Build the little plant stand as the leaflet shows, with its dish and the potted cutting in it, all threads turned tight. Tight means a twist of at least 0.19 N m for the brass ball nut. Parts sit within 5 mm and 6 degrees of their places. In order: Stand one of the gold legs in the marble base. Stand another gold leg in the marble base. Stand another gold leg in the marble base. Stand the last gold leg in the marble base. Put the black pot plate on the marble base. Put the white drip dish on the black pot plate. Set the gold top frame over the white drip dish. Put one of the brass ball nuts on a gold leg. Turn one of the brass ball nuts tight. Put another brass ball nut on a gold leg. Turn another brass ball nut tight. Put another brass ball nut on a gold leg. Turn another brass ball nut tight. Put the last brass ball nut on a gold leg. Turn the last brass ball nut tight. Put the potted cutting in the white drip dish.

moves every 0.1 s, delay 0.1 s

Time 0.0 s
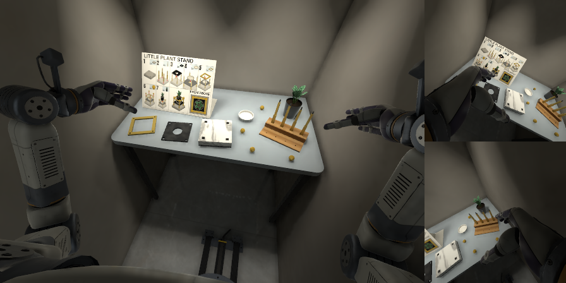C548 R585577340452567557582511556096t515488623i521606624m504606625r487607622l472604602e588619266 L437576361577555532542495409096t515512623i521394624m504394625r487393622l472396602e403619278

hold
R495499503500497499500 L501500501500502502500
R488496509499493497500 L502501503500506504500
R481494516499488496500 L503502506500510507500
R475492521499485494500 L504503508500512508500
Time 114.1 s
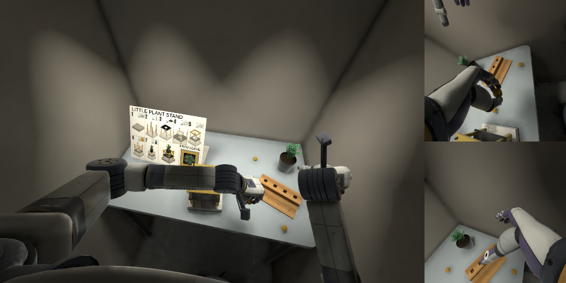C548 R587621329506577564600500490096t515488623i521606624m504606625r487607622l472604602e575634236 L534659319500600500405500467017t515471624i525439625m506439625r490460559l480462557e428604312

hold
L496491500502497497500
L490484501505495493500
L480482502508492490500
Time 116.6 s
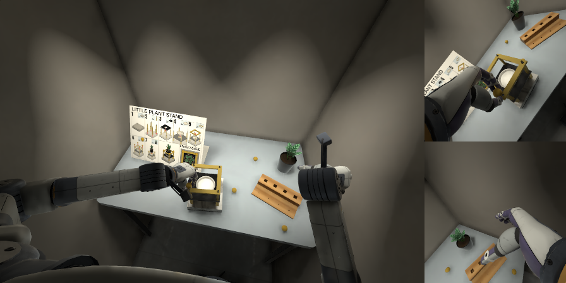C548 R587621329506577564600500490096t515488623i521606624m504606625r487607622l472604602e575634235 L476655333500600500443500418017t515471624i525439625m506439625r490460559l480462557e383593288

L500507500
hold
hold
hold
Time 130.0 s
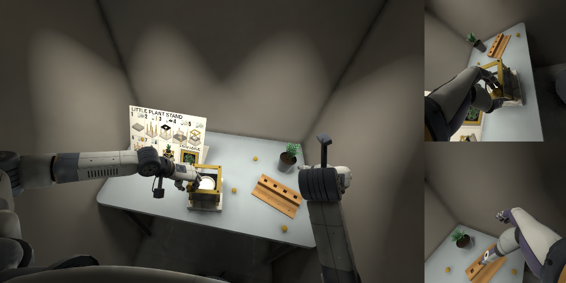C548 R586621329506577564600500490096t515488623i521606624m504606625r487607622l472604602e574634235 L475659332500600499406499466030t514475624i524430626m507430625r490460566l479461559e382580297

L500500499501460500500
L501500500501455500500
L501500501501451500500
L501500501500447500500
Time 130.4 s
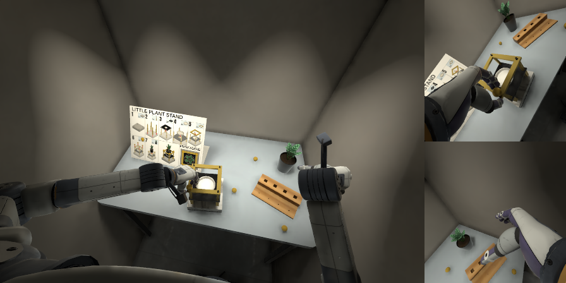C548 R587621329506576564600500490096t515488623i521606624m504606625r487607622l472604602e575634236 L476659333500600500443500418030t514475624i524430626m507430625r490460566l479461559e383594287

L501500500500446501500
L501500499500446501500e547545496
L501500499500450501500
L502500499500460501500
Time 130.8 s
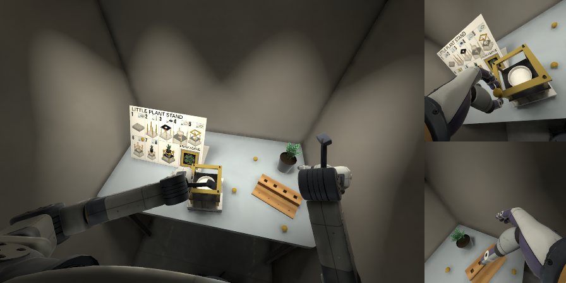C548 R587621329506577564600500490096t515488623i521606624m504606625r487607622l472604602e575634236 L476658333501600500517500401030t514475624i524430626m507430625r490460566l479461559e397612282

L502501498499473502500
L501501499499488502500
hold
hold
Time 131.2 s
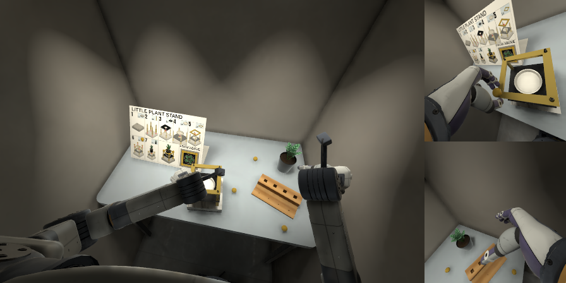C548 R586621329506577564600500490096t515488623i521606624m504606625r487607622l472604602e574634236 L476659333500600500548500412030t514475624i524430626m507430625r490460566l479461559e410621281

hold
L500500500500500500500t501495500i500507499m500504500
hold
Lt500495500m500504500
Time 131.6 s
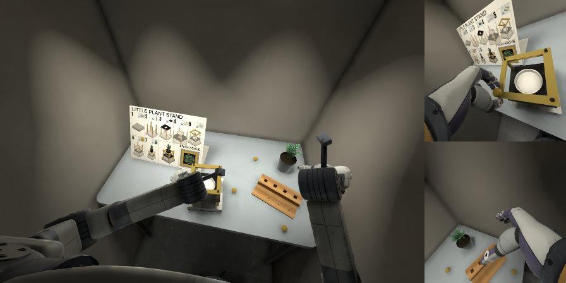C548 R587621329506576564600500490096t515488623i521606624m504606625r487607622l472604602e575634236 L476659333500600500547500412025t515473624i524434625m507433625r490460566l479461559e410621281

Li499501500m499501500
L499500500t501488496i499505498m499505498r500499498l500499499
Lt502485495i499507498m499506498r500500497l501500497
Lt501490497i499506499m500504499l501500497
Lt501489497i499507498m500505498r500500497l501500497
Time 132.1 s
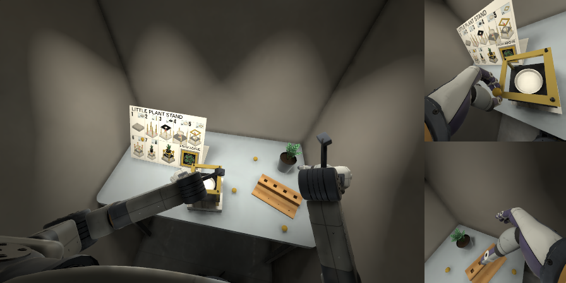C548 R587621329506577564600500490096t515488623i521606624m504606625r487607622l472604602e575634236 L476659332500600500547500412018t515468624i524436625m506436624r490460564l479461558e410621281

L500499500500505500500t501488496i499508498m500506498r500500497
L500500500500514500500i499507498m500505498l500500498
L500500500500528500500t501488497i499508498m500506498r499500497l500500498e470480504
L500499500500542500500l500500498
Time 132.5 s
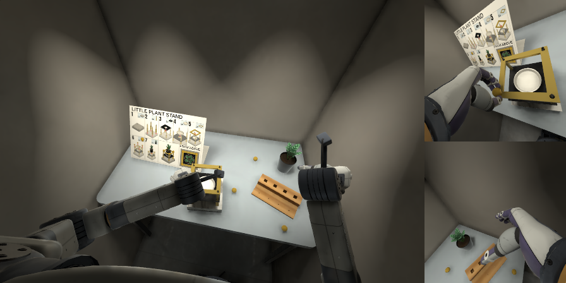C548 R586621329506577564600500490096t515488623i521606624m504606625r487607622l472604602e574634235 L475659333500600500539500408017t515468624i524437625m506436624r491460561l479461555e407620281

L499500500500552500500r500499497l500499498
L499500499499555499500t501486496r500499498l500499498
L499500499499554499500e461452510
L499500500500552499500t500488496i498506498m500504498r500499499l500499499
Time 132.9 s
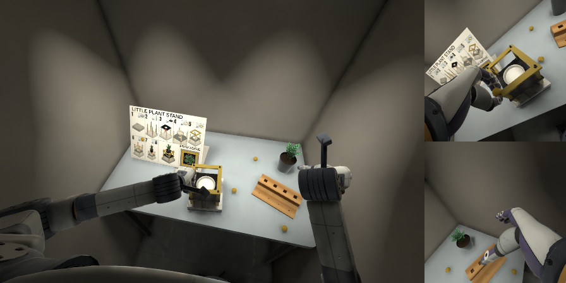C548 R587621329506576564600500490096t515488623i521606624m504606625r487607622l472604602e575634236 L476659333499600500471500404017t516469624i524438625m506437624r490460557l479460552e389605284

L500500500500549499500t500490497m500504499
L500500501499542499500t499491497m500503499r500498499l500499499
L499500501499537499500t499490497m500504499
L499500501500535499500t500489497e503475522
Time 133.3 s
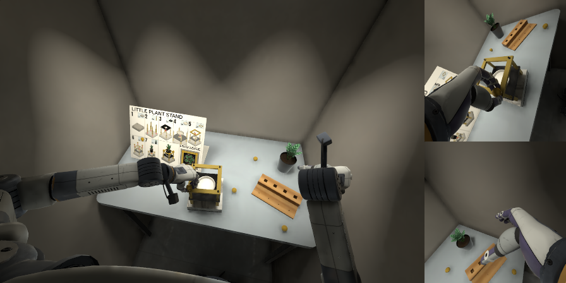C548 R587621329506577564600500490096t515488623i521606624m504606625r487607622l472604602e575634236 L475659332499600500413499451017t515469624i523437625m506436624r490458556l478459551e381586292

L500500501500535499500t500488497r499499500
L500500501500535500500
L500500501499537500500
L500500501499543500500t500489497
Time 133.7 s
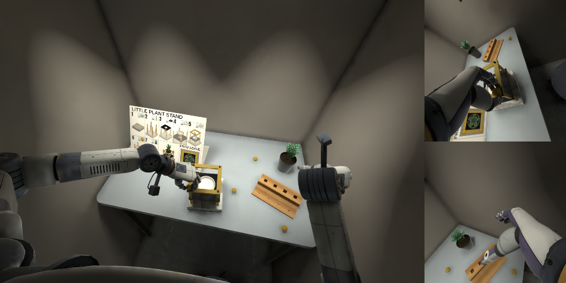C548 R587621329506576564600500490096t515488623i521606624m504606625r487607622l472604602e575634236 L475659333499600501400499493017t515468624i523437625m506436625r490457556l478458551e384581298

L501500501499550500500t499491497
L502500500499554500500
L502500500499554500500t499492498i499506499m500504499
L501500500499555500500t499491498e543503529
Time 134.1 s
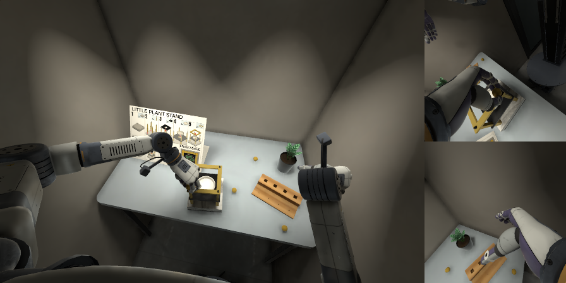C548 R587621329506577564600500490096t515488623i521606624m504606625r487607622l472604602e575634236 L475659333500600501424500565017t515469624i523437625m506436625r490457556l478458551e398585310

L501499500500556500500t500490497i499506498
L501500500500556501500
L501500500500555501500t499492498i500504499m500503499e542492523
L501500500500556501500t499493498i500504499
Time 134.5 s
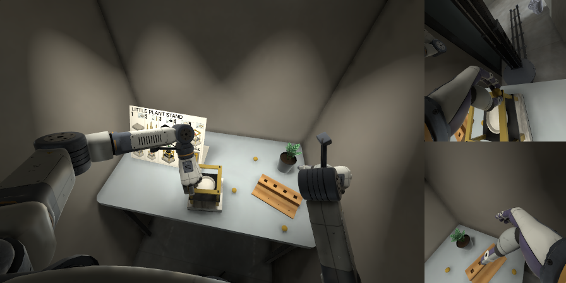C548 R587621329506577564600500490096t515488623i521606624m504606625r487607622l472604602e575634235 L475659333501600501484499599017t515469624i523438625m506436625r490457556l478458551e411585317

L501500500500555501500t499492498e535490516
L501500499500556502500
L501499499500554502500t499493498
L501499499500546501500e519485510
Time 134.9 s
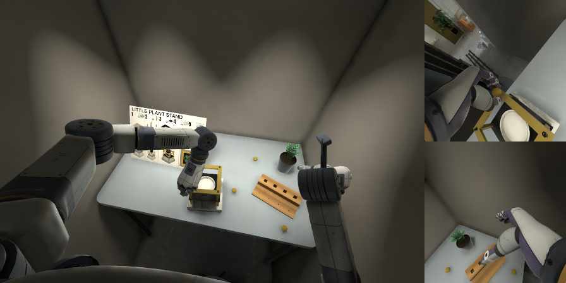C548 R586621329506577564600500490096t515488623i521606624m504606625r487607622l472604602e574634235 L476659333501600500568499573017t515469624i524438625m506436625r490457556l478458551e427580325

L500500499500536501500e515480510
L500500500500521501500
Lt499494499i499503499m501501499
Lt499496499l500500501
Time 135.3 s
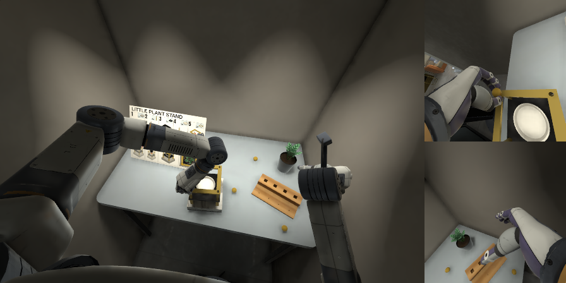C548 R586621329506577564600500490096t515488623i521606624m504606625r487607622l472604602e574634236 L476659333500600500593500538017t515469624i524438625m506436625r490457556l478458551e430575328

Lr500501501
Lt500497499i500502499
L500499499500496500500t500499500i500501500m500501500r500500499
L500499499500491500500t500501500i500499500m500499500r500499499l500500499
